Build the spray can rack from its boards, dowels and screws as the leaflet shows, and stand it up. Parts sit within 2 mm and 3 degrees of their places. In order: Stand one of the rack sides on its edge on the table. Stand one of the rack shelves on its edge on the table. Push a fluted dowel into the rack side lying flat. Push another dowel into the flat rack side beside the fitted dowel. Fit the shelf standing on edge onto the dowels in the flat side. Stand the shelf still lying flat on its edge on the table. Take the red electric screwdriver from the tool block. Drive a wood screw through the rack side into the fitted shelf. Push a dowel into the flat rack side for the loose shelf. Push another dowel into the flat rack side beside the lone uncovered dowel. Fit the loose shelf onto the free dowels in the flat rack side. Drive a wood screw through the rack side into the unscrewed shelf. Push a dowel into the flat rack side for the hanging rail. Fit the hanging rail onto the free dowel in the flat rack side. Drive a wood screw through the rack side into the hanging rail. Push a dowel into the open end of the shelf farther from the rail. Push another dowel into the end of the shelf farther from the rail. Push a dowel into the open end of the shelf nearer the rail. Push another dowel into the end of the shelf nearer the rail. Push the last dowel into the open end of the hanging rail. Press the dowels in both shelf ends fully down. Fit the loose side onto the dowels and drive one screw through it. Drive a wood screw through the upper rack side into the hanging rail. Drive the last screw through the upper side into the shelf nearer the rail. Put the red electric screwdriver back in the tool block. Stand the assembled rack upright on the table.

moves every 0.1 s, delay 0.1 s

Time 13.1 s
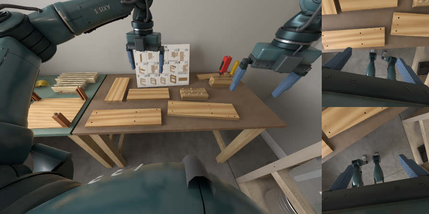C545 R567551317500600501597500475110e614509258 L482552355500600500597500475110e418516319 E515546

hold
E491498
E469493
E447487
E439485
E453489
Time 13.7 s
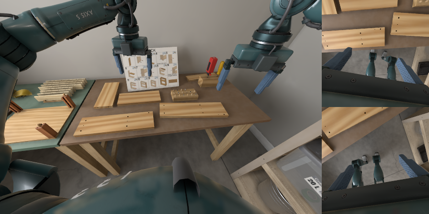C543 R555552325500600501599500487110e609510273 L466553351500600500599500487110e407517308 E507544

hold
hold
hold
hold
hold
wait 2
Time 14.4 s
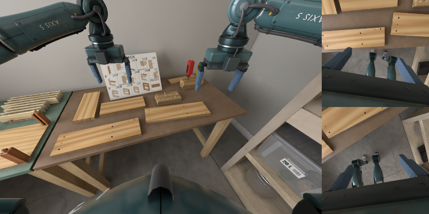C542 R542553331500600501600500500110e602510286 L450554346500600500600500500110e398517295 E500542

B504499507
B511496520
B521493536
B530491550
B536489561
B541488569
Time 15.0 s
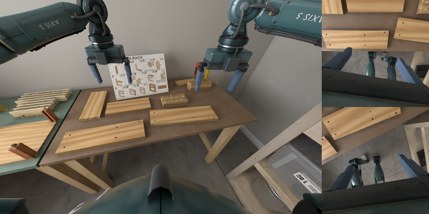C542 R542552331500600501600500500110e602510287 L450554346500600500600500500110e398517295 E500542

B544487574
B545487576
B542488573
B539489568
B534490558
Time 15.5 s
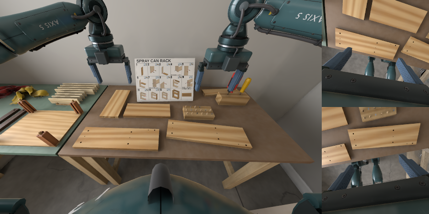C542 R542553331500600501600500500110e602510286 L450554346500600500600500500110e398517295 E500542

B527492546
B518494532
B509497516
hold
hold
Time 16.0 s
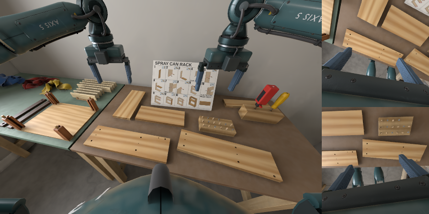C542 R542553331500600500600500500110e602510286 L450554346500600500600500500110e398517295 E500542

hold
hold
hold
R495510499501496501460 L493509500500499499460
R490522497501491502460 L484519500499498498460
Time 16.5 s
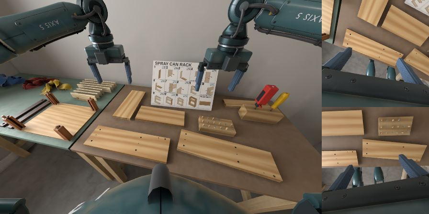C542 R542553331500600501600500500110e602510286 L450554346500600500600500500109e398517295 E500542

R483537495502485502460 L473532500499497497460
R479547494503481503460 L467539501499496497460
R476552493503478504460e500521509 L464543500499495497460
R476552493503478504460e498520509 L464544500498495496460
R476553492503478504460e495522511 L463544499498496496460
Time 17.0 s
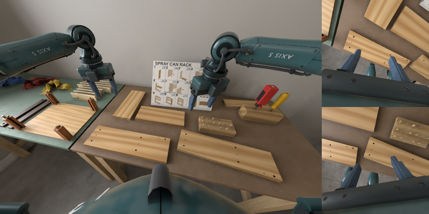C542 R532574328493600504595505531068e603519290 L435572346506600498600494507064e387527289 E500542

R476552492503479504460e495525511 L463544500499496496460
R477551493503479504460e492526512 L463543500499496496460
R477551493503479504460e489525512 L463544500499495496460
R479547493503480504463 L464543500499495496467
R481541493503482503500 L464543500499495497500
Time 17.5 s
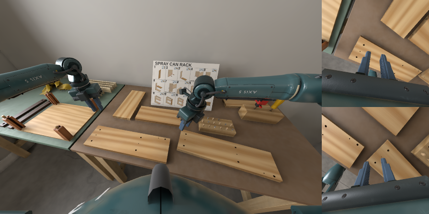C542 R520601324485599505576508565023e599531296 L416595346514599497598487515019e378537281 E500542

R485533495502486503500 L467539500499496497500
R488526496501489502500 L471534500499497497500
R493518498501493502500 L477528500499497498500
R495511498501496501500 L482521500500498498500
L488514501500498499500
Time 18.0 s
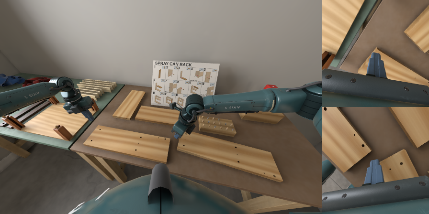C542 R514615322480598504560509579000e594540299 L401612346519598495596482522000e375544277 E500542

L492509500
R500500500500500500500 L497504500
hold
R500500500
hold
L501501500
R498504499500499501500 L503505498
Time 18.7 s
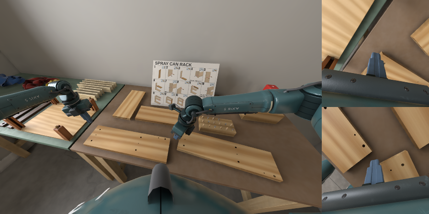C542 R513616322480598504559509580000e594541299 L398616346520598496596481523000e375546276 E500542

R496509498 L506510497500499499500
R496516499 L507516497e501502501
R496520500 L506520498
R495519501 L506519499
R492514501 L506515499
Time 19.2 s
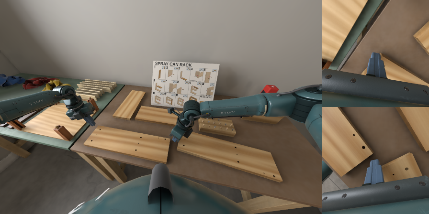C542 R512622321479598504559509581000e592544300 L401622345521598496595481524000e375548277 E500542

R491508502 L508508499
R490503502 L510503498
L507500498
R494499501 L506499499
R494493500 L506493498
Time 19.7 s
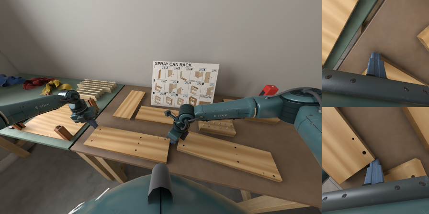C542 R509626322480598504559509580000e588547302 L403626345520598496595482524000e376549277 E500542

R494486499 L505486497
R493479496 L505479495
R492475495 L504476494
R490474495 L502475495
R487474498 L499475496
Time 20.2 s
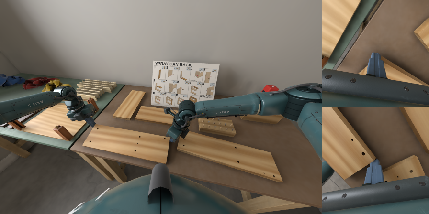C542 R508619320481598504559508580000e589543302 L403620343519598496595482524000e374547274 E500542

R485475498 L496476496
R483475497e492486504 L494476495e496496496
R481477494 L493478493e494492490
R481479493 L493481491
R481483490501500503500 L493484489
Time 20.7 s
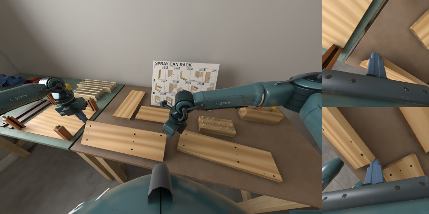C542 R503608318481598504559508580000e586537304 L397608341519598496595482524000e371543270 E500542

R482485488 L494486486
R484488483 L496489481
R486491478 L498492476
R488494476 L500496474
R489497477 L502498475
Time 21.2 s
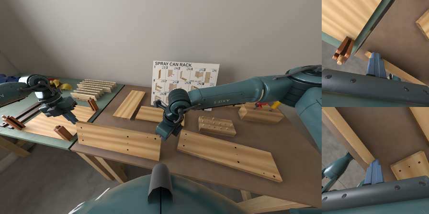C542 R498602309481598504559508580000e582533305 L391602332519598497595482524000e366541259 E500542

R491498485 L504500484
L505501492
hold
hold
hold
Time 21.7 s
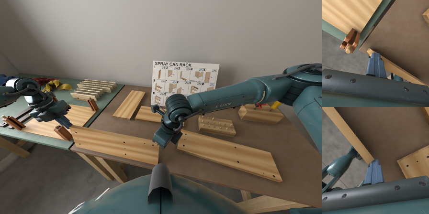C542 R497602303481598504559508580000e581533306 L390602327519598497595483524000e364541255 E500542

R493497502506500502500 L508499499504501496500
R493495502512500500500 L508497499510501495500
R493494502516499500500 L508496499514501495500
R493495502516499500500 L508497500514501495500
R494500503515500500500 L509501500514501494500
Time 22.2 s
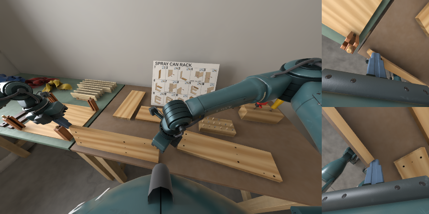C542 R497601304484597519558494581000e578531306 L390601327521597511595477521000e363540248 E500542

R494502503515500500500 L508504500513501494500
R494503502510499501500 L508504499508502495500
L508505498
hold
hold
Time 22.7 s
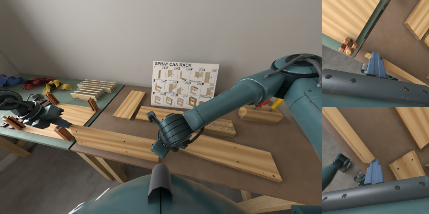C542 R497601304486593534558479579000e573529308 L390601328525593527594470516000e361540240 E500542

R493503495 L507504492
R492502490 L506504487
R491502488 L505504484
R491502489 L505504486
R492502494 L506504491
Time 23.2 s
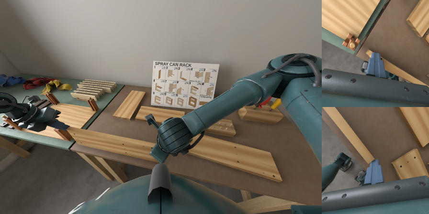C542 R496601300486593534558479579000e571529309 L389601323525593527594470516000e361540236 E500542

L507503495499501498500
L508503498
hold
R495502501 L507503498
R502501499e505498498 L499503500
R509498497 L491499501
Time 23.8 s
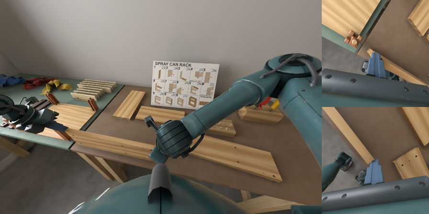C542 R496601299487593534558479579000e569529309 L389601322525593527594470516000e361539234 E500542

R512482495 L488482501
R509465494 L493463500500500500540
R505463495 L507466504499499501540
R503473496 L522482511497499502540
R502486499 L536499518496499503540
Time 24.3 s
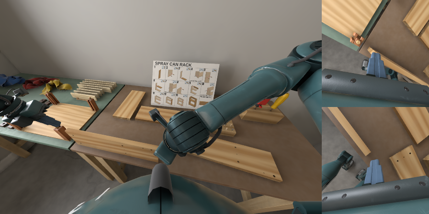C542 R500589296485593534558480579000e576519305 L388590323526593525594469517000e361539237 E500542

L544508522497499503540
L547513523497498503540e507501545
L548514524496498504540e511500549
L547513524496499504540e515500550
L548514523496499503540e519502549
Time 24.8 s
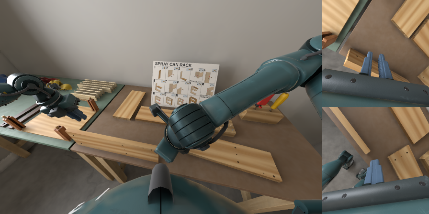C542 R500587296485593534558480579000e577519305 L408594333520596520595476521020e364540255 E500542

L547513523497498503500e524503549
L547513523497498504500e528501549
R500500500 L547513523497499504500e532501547
L547512524497499503500e536505544
L547512524497498503500e540506542
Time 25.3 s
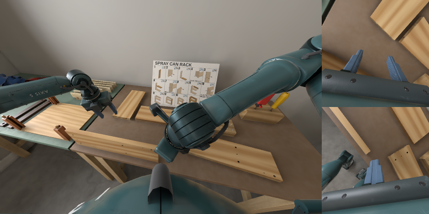C542 R500586296485593534558480579000e577518304 L433600345513598513596484524060e378540280 E500542

L547513523496498503500e545506540
L548514523496499504500e549506537
L547513523497499503500e551505533
L547513523497499504500
L545511523497498503500
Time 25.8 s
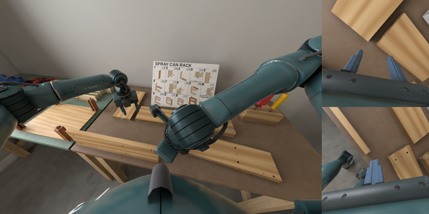C542 R500587296485593534558480579000e577519304 L458608357507600506596492528060e401544301 E500542

L542511520497499503500
L536510518498499503500
L529508515499499502500
L523506512499499502500
L515504508
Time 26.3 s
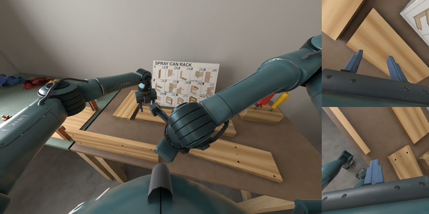C542 R500586296485593534558480579000e577518304 L478612367501600501595498530060e429547310 E500542

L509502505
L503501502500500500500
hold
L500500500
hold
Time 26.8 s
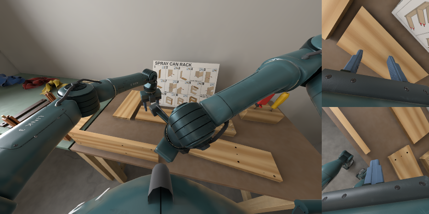C542 R500586296485593534558480579000e577518304 L483614370500600500595500531060e438548310 E500542

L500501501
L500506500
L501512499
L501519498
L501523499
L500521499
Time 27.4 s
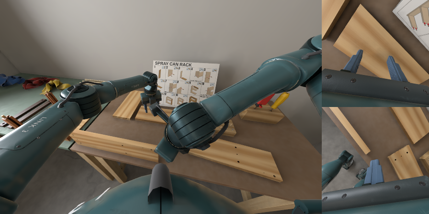C542 R500586296485593534558480579000e577518304 L483618369500600500595500531060e439550310 E500542

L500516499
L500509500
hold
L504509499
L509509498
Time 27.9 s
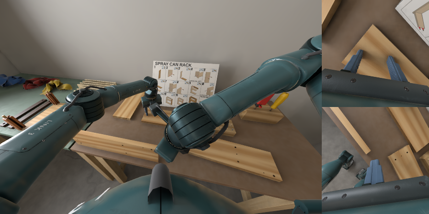C542 R500586296485593534558480579000e577519305 L483623370500600500595500531060e440553310 E500542

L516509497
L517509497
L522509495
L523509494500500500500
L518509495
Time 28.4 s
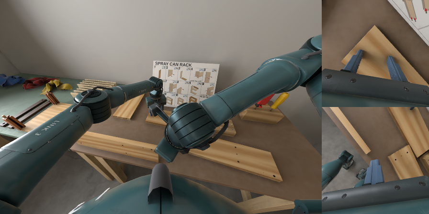C542 R500586296485593534558480579000e577519305 L491623368500600500595500531060e447553309 E500542

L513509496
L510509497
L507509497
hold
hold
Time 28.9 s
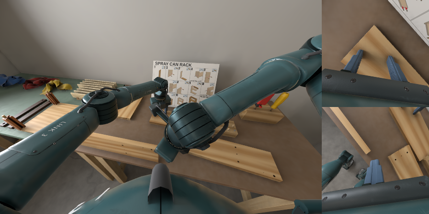C542 R500586296485593534558480579000e577519305 L496623368500600501595499531060e452553309 E500542

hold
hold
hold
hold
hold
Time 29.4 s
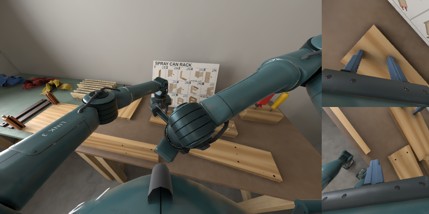C542 R500586296485593534558480579000e577519305 L496623368500600501595500531060e452553309 E500542

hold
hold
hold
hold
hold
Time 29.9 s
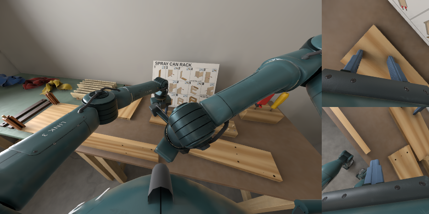C542 R500586296485593534558480579000e577519305 L496623368500600501595500531060e452553309 E500542

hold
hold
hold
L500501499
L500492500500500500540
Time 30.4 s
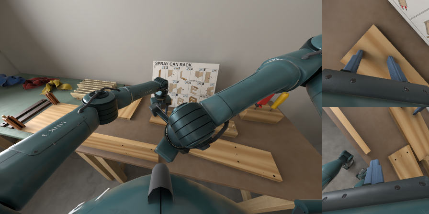C542 R500586296485593534558480579000e577519305 L496623367500600501595500531060e452553309 E500542

L501481501500500500540
L503473499501500500540
L511480493500500500535
L518490489
L520498488
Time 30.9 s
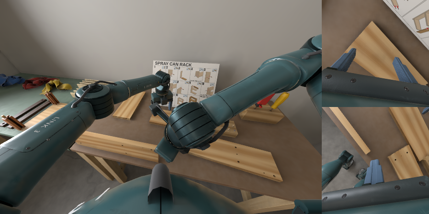C542 R500586296485593534558480579000e577518304 L499614365500600501595500531096e449548309 E500542

L517499490
L511500493
L507501496
hold
hold
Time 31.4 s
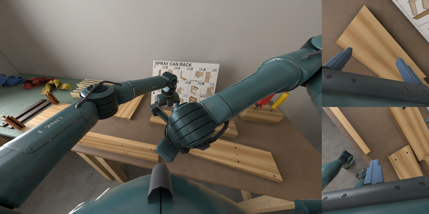C542 R500586296485593534558480579000e577518304 L506614362500600500595500531109e453548309 E500542

L500500500
hold
L500501500
L500505500
L500512499
L500519499
L500523499499500500500
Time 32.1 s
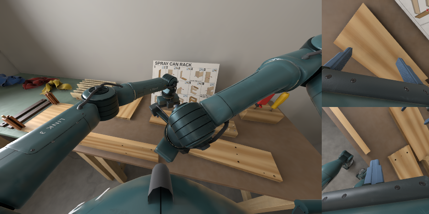C542 R500586296485593534558480579000e577518304 L506617361500600500595500531109e453549308 E500542

L500520500
L500515500
L500508500
L498508500
L494508502
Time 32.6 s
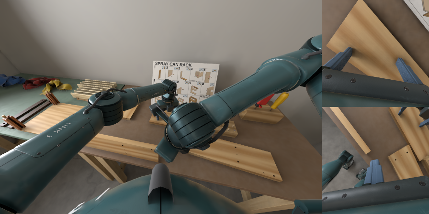C542 R500586296485593534558480579000e577519305 L506623362500600500595500531108e456553308 E500542

L488508504500498500500
L478508507500493500500
L473508507500487500500
L475509501500483500500
L479509492500482500500
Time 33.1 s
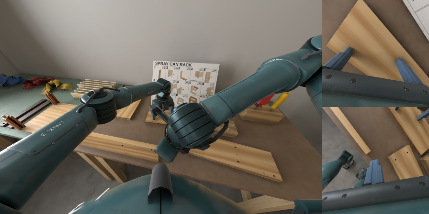C542 R500586296485593534558480579000e577519305 L498623364500600500591500542108e451553309 E500542

L483509488500484500500
L488509488500489500500
L494509492500494500500
hold
hold
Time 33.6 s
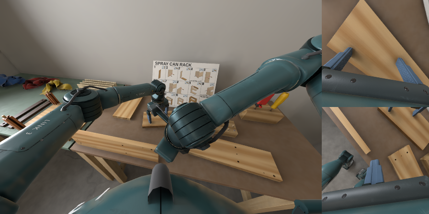C542 R500586296485593534558480579000e577519305 L493623360500600500581500559108e439552310 E500542

hold
R504504510 L499499500
R508509522 L498489501500500500460
R514515535 L492475503502501499460
R518519543500501500500 L482467505504502498460
R520521548499503501500 L466472508507503497460
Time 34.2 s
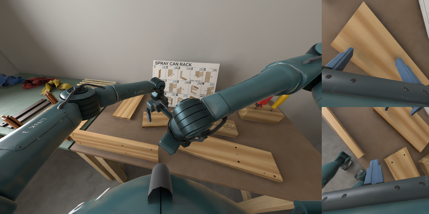C542 R503589304485593534558481579000e583522303 L491618360501600500581499558100e436550310 E500542

R520521549498505503500 L454483510509504496460
R520521549498508504500e519514492 L447495508509505495460
R520521549497510505500 L446502504509505495460
R520521549497512505500 L446508502509505496460
R520522549497513506500 L446510501509505496460
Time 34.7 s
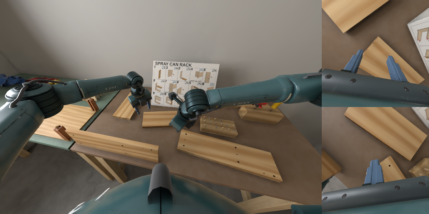C542 R513601329483593532567487573000e594531299 L469611363509598515585485551055e410545305 E500542

R519521548497512506500 L451509501508505496460
R518520546497512506500 L458507501508504497463
R517518543497511505500 L466506500506503498500
R515516538497510505500 L474505500504502498500
R512512531498508504500 L482503501503501498500
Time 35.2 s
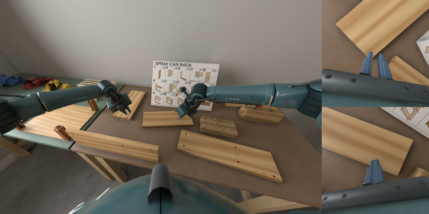C542 R523611354481593530582499557000e595539299 L445615364516594528587473541010e389548292 E500542

R509510524499506503500 L489502500502501499500
R506506517500504502500 L495501500
R504504510500503501500
R502502504
hold
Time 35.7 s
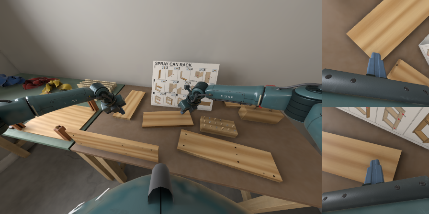C542 R527616366479593530587504548000e592544300 L440616364518593531587470539000e385549288 E500542

R500500500500500500500
hold
hold
B501496500
B503488500
B506480500
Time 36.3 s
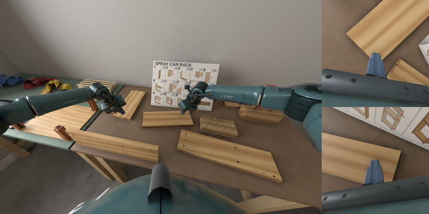C542 R527616366479593530587504548000e592544301 L440616364518593531587470539000e386549288 E500542

B509473500
L500500500 B510469500
B510468500
B510470500
B509474500
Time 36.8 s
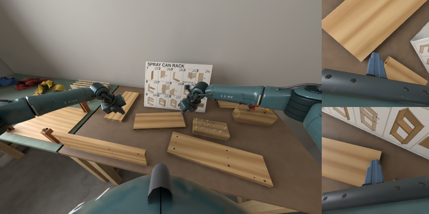C542 R527616366479593530587504548000e592544300 L440616364518593531587470539000e385549288 E500542

B507480500
B503488500
hold
hold
hold
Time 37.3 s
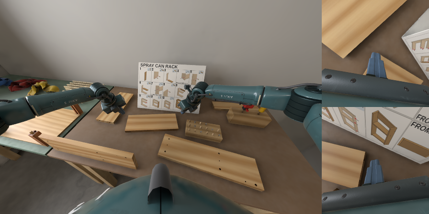C542 R527616366479593530587504548000e592544300 L439616364518593531587470539000e385549288 E500542

hold
hold
hold
R494502502500500501500 L501503501
R489505504 L501507503
R489513503500500501500 L503515502
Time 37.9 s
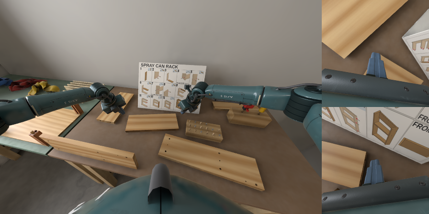C542 R527616366479593530587505548000e591544301 L440616364518593531587470539000e385549288 E500542

R493520501 L504521501
R495521500 L505522500
R494517500 L506517501
R491509500 L508510500
R491503500 L509503500
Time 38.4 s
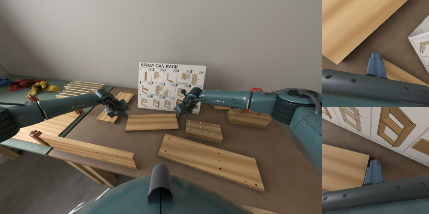C542 R522625367478593530587505548000e587549303 L442625365518593531587470539000e388553290 E500542

R493500500 L507500500
R494499499 L506499500
R494493498 L506493499
R495486496 L506486498
R494479495 L506479496
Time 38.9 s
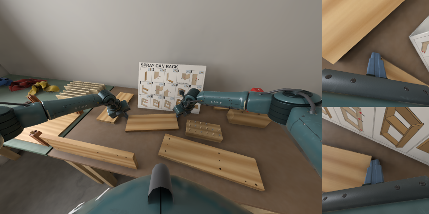C542 R521625367479593530588504548000e586549303 L443626365517594531587471540000e389553291 E500542

R493476494 L505476495
R490475497 L502474498
R488474501 L499474502
R485475503 L497475505
R483476503 L495476505
